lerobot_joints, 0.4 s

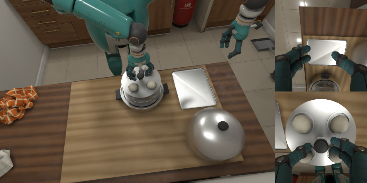R joints 143 32 -120 90 137 -61 156, 458 9 196, 0 0 -100, -10 -100 0, 41, tips 0 -29 145, 12 28 146, -12 28 147. L joints 114 89 -91 89 -72 92 13, 486 409 245, 0 0 -100, 98 -19 0, 46, tips 0 32 146, 12 -31 147, -12 -31 146. Torso joints 457. Base. Camera 887 -83 805, -50 8 -86, 27 96 -7
{"right_j1.pos": 143.1, "right_j2.pos": 32.4, "right_j3.pos": -120.1, "right_j4.pos": 89.9, "right_j5.pos": 137.2, "right_j6.pos": -61.1, "right_j7.pos": 156.2, "right_grip.pos": 32, "right_thumb_x.pos": 0.0, "right_thumb_y.pos": -29.4, "right_thumb_z.pos": 145.5, "right_index_x.pos": 11.5, "right_index_y.pos": 28.2, "right_index_z.pos": 146.3, "right_middle_x.pos": -11.5, "right_middle_y.pos": 28.2, "right_middle_z.pos": 146.7, "left_j1.pos": 114.1, "left_j2.pos": 88.5, "left_j3.pos": -90.8, "left_j4.pos": 89.1, "left_j5.pos": -71.8, "left_j6.pos": 92.2, "left_j7.pos": 13.1, "left_grip.pos": 36, "left_thumb_x.pos": 0.0, "left_thumb_y.pos": 31.8, "left_thumb_z.pos": 145.5, "left_index_x.pos": 11.5, "left_index_y.pos": -31.1, "left_index_z.pos": 147.1, "left_middle_x.pos": -11.5, "left_middle_y.pos": -30.8, "left_middle_z.pos": 146.5, "t1.pos": 457.1, "forward.pos": 0.0, "left.pos": 0.0, "turn_left.pos": 0.0}

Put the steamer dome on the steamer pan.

{"right_j1.pos": 144.9, "right_j2.pos": 34.0, "right_j3.pos": -118.2, "right_j4.pos": 87.4, "right_j5.pos": 138.5, "right_j6.pos": -66.3, "right_j7.pos": 154.6, "right_grip.pos": 32, "right_thumb_x.pos": 0.0, "right_thumb_y.pos": -29.7, "right_thumb_z.pos": 145.4, "right_index_x.pos": 11.5, "right_index_y.pos": 28.4, "right_index_z.pos": 146.2, "right_middle_x.pos": -11.5, "right_middle_y.pos": 28.9, "right_middle_z.pos": 146.7, "left_j1.pos": 114.1, "left_j2.pos": 88.5, "left_j3.pos": -90.8, "left_j4.pos": 89.1, "left_j5.pos": -71.8, "left_j6.pos": 92.2, "left_j7.pos": 13.1, "left_grip.pos": 37, "left_thumb_x.pos": 0.0, "left_thumb_y.pos": 32.4, "left_thumb_z.pos": 145.5, "left_index_x.pos": 11.5, "left_index_y.pos": -31.3, "left_index_z.pos": 147.0, "left_middle_x.pos": -11.5, "left_middle_y.pos": -31.0, "left_middle_z.pos": 146.4, "t1.pos": 457.1, "forward.pos": 0.0, "left.pos": 0.0, "turn_left.pos": 0.0}
